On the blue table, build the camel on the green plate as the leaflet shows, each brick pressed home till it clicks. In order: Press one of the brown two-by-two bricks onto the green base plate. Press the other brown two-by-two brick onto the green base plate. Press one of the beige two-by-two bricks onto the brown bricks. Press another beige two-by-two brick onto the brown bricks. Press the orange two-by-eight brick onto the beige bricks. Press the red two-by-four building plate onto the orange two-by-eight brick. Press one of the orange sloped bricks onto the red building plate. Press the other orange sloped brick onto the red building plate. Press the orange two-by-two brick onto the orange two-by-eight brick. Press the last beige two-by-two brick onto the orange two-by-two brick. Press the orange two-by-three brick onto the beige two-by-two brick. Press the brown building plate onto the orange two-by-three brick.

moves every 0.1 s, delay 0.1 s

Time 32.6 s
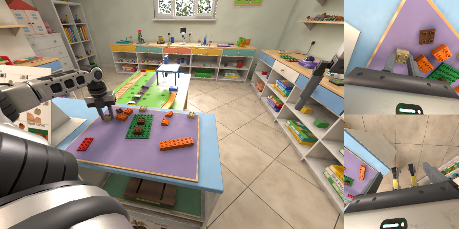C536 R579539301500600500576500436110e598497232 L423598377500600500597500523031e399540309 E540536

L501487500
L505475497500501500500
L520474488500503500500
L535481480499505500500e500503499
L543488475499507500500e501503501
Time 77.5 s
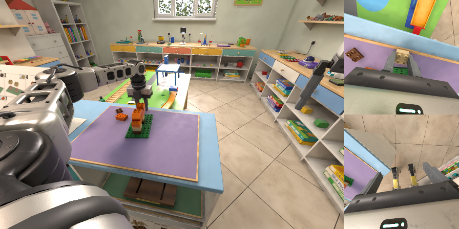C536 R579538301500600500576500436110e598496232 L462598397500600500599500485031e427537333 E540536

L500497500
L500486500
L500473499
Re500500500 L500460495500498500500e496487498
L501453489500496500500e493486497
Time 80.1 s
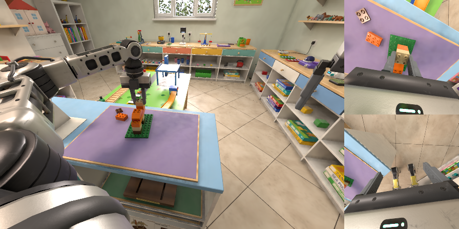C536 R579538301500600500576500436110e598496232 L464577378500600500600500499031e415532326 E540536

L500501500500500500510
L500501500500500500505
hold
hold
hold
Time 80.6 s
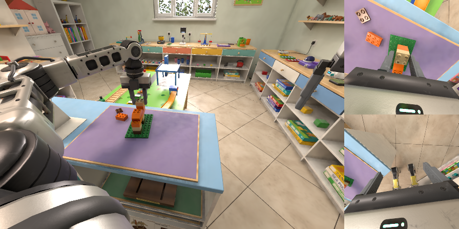C536 R579538301500600500576500436110e598496232 L464577378500600500600500499041e415532326 E540536

hold
hold
hold
L500498500500500500516
L500489500
L499478500500499500500
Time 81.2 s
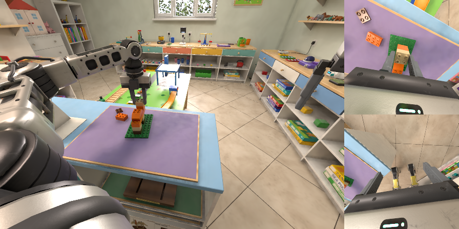C536 R579538301500600500576500436110e598496232 L464576378500600500600500499050e415532326 E540536

L495469500500492500500
L489468500500484500494
L477483500500475500500
L466503501500467500500
L465518501500463500500
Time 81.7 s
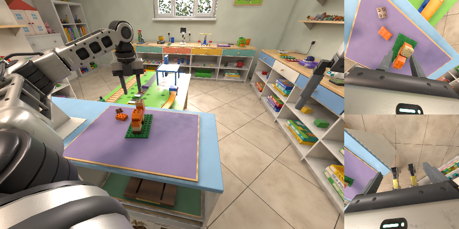C536 R579538301500600500576500436110e598496232 L455565378500600500593499536046e412531324 E540536

L469527500500462500500
L475533500499462500500
L480536500500462500500
L487536500500465500500
L493534500500470500500
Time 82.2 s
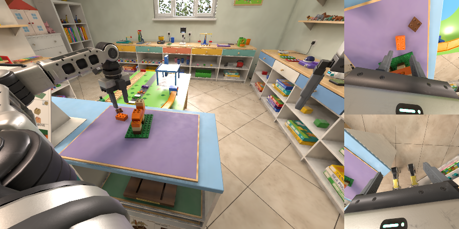C536 R579538301500600500576500436110e598496232 L442583378500600500547500588046e405533317 E540536

L497527500500482500500
L499518500
L500508500
hold
hold
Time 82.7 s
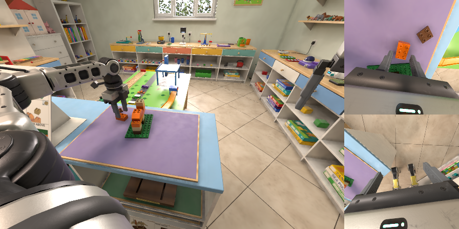C536 R579538301500600500576500436110e598496232 L441591378500600500532500595046e404534316 E540536

L501511500
L501521500
L500516500500501500500
L500506500500501500460
L500502500500500500460
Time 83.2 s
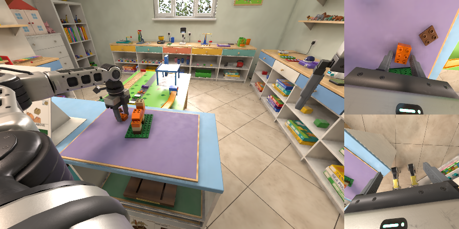C536 R579538301500600500576500436110e598496232 L441598378500600500533500594038e405534317 E540536

L500501500500500500463
hold
L500498500500502500500
L500485500500510500500
L501470500500520500500
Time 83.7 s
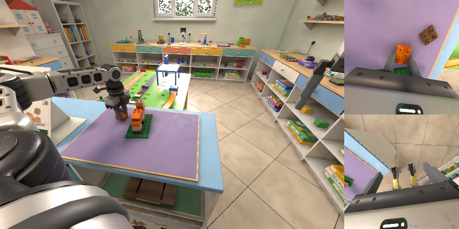C536 R579538301500600500576500436110e598496232 L441595378500600500539500592031e404534316 E540536

L505456500500530500500
L510447500500536501500
L519448500500539501500
L529455500500541500500
L539473500499540500500e522493519
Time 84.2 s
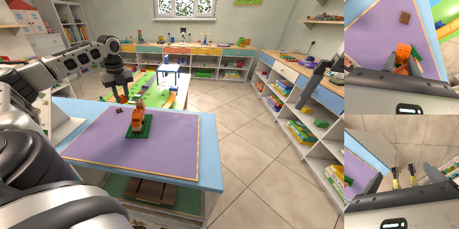C536 R579538301500600500576500436110e598496232 L450569378500600501589499546031e409532321 E540536

L543492499499537501500e522493517
L533506500500530500500e516496511
L519511500500521499500
L508507500500511499500
hold
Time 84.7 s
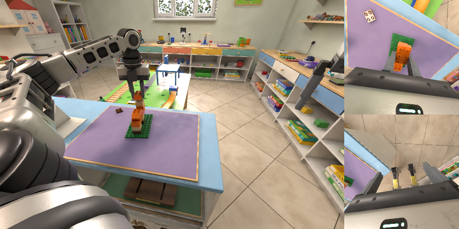C536 R579538301500600500576500436110e598497232 L464569378500600500600500500031e416530327 E540536

hold
hold
L500503500
L500506500
L500511500
L499514500
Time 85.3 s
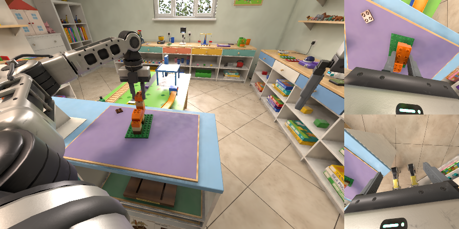C536 R579538301500600500576500436110e598496232 L465571378500600500600500499031e416531327 E540536

L499509500
L499503500
L500502500
hold
hold
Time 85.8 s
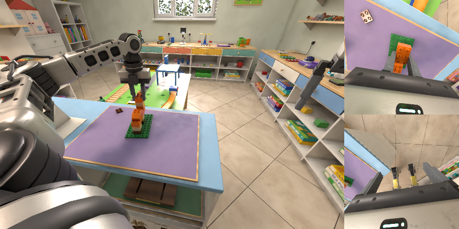C536 R579538301500600500576500436110e598497232 L465572378500600500600500499031e416531327 E540536

L499501500500500500510
L499501500500500500506
hold
L500501500
L500491500500499500516
L500476500500497500500
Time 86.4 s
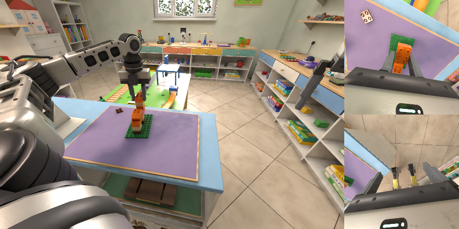C536 R579538301500600500576500436110e598496232 L464572378500600500600500499037e416531327 E540536

L492467504500494500500
L477468512500489500500
L465487518500486500494
L459515520500484501500
L458536521500483501500
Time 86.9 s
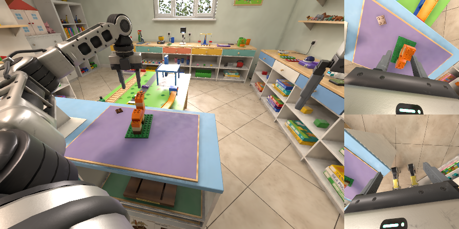C536 R579538301500600500576500436110e598496232 L453561384500600500598500518047e415530326 E540536

L460545520500483500500
L465546517500483500500
L470545515501484500500
L477539512501487500500
L485530507501490500500
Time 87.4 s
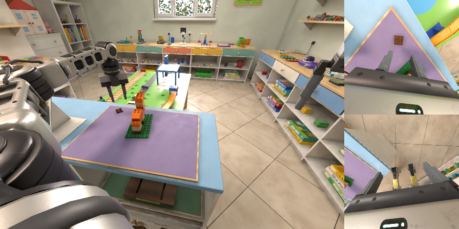C536 R579538301500600500576500436110e598496232 L435583393500600500589500545047e413533324 E540536

L493519503501493500500
hold
hold
hold
hold
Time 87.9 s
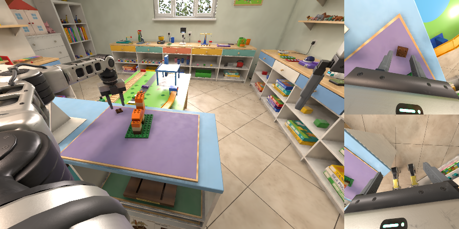C536 R579538301500600500576500436110e598496232 L430591394500600500584500555047e413534324 E540536

L501513500
L501524500
L500519500
L500508500499500500460
L500502500499500500460
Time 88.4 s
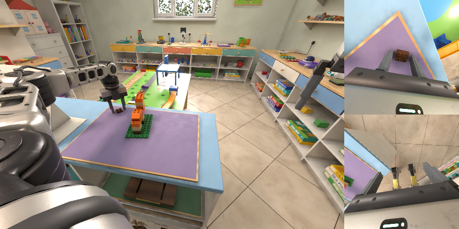C536 R579538301500600500576500436110e598496232 L431599395500600500584500555038e414536325 E540536

L500500500500500500462
hold
L500497500500501500500
L500485500500504500500
L503469499500508500500
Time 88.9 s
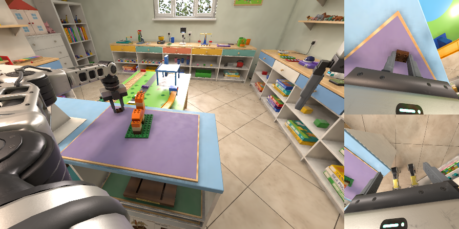C536 R579538301500600500576500436110e598496232 L431596394500600500585500552031e413535325 E540536

L510456495500511500500
L517449491500513501500
L525449487500515501500e502490500
L533454484499516500500e505491503
L540462481499516500500e508492504
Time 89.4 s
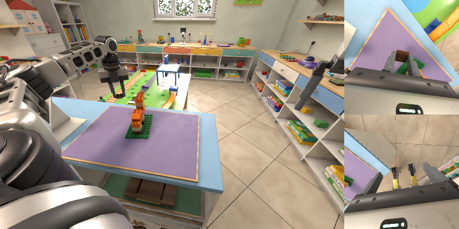C536 R579539301500600500576500436110e598497232 L442570389500600500596500529031e413532325 E540536

L544470479499515500500
L545482478500514500500
L542496479500514500500
L528509486499511499500
L513516494499508499500
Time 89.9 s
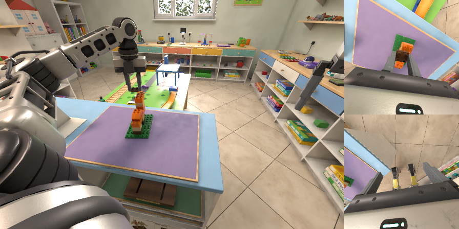C536 R579539301500600500576500436110e598497232 L463563378499600500600501503031e417530328 E540536

L503512498
L500505500
hold
hold
L500502500
L500506500
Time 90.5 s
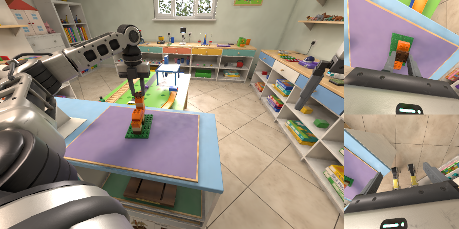C536 R579539301500600500576500436110e598497232 L464566378500600500600500499031e417530327 E540536

L500513500
L500517500
L500514500
hold
L499508500
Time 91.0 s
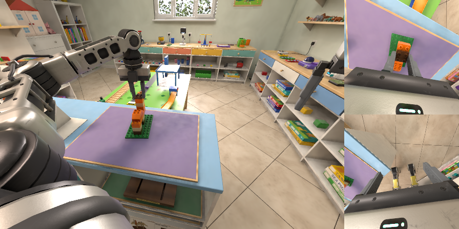C536 R579539301500600500576500436110e598497233 L464569379500600501600500499031e416531328 E540536

L499504500
L500503500
hold
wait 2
L500500500500500500500
hold
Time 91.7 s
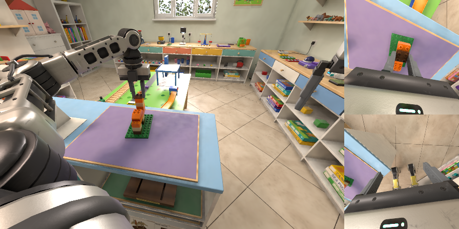C536 R579539301500600500576500436110e598497232 L464569378500600501600500499031e416531327 E540536

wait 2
L500501501500500500510
L500501500500500500505
L500500500
hold
L500493500500500500516
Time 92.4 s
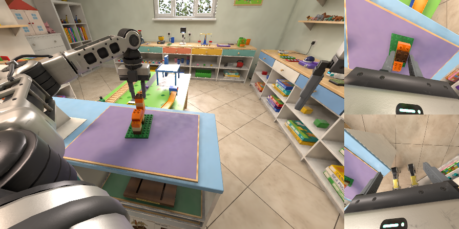C536 R579539301500600500576500436110e598497232 L464569378500600501600500499036e416531327 E540536

L500478498499500500500
L500469494499500500540
L500474489500500501540
L499481486500500501528
L499484485500500500500
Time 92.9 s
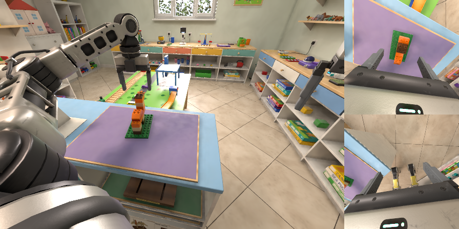C536 R579539301500600500576500436110e598497232 L464557375500600500600500499106e417529327 E540536

L499484485
L499484485e495491495
Re500498500 L499485484e493486493
L499487482e492487491
L499491486e494491493
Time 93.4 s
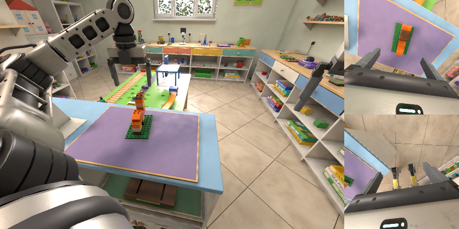C536 R579539301500600500576500436110e598497232 L464549366500600500600500499110e413525324 E540536

L500495493
hold
hold
hold
hold
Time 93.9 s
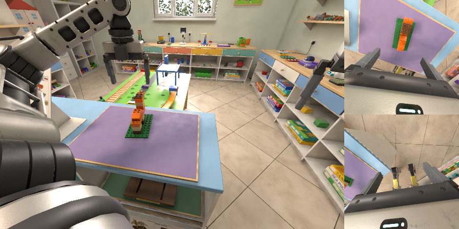C536 R579538301500600500576500436110e598496232 L464547363500600500600500499110e413523323 E540536

hold
hold
hold
hold
hold
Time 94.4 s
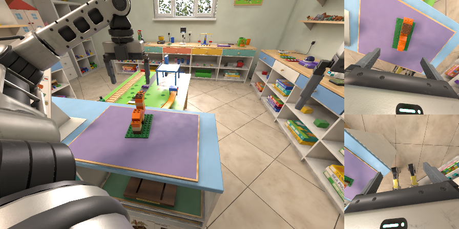C536 R579538301500600500576500436110e598496232 L464547363500600500600500499110e413523323 E540536

done
